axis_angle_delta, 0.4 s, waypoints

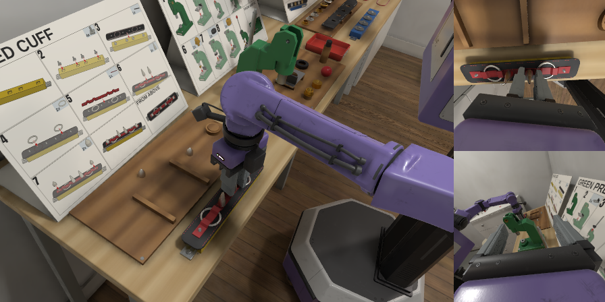R 563 -84 276, 2 100 -7, 98 -3 -22, 94. L 421 441 51, -1 0 -100, -36 -93 0, 22. Camera 303 857 574, 23 -67 -71, -91 -41 10

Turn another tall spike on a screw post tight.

right position: 0.0 0.0 0.0
left position: 0.0 0.0 0.0; rotation: 0.00 0.00 1.00 58.7
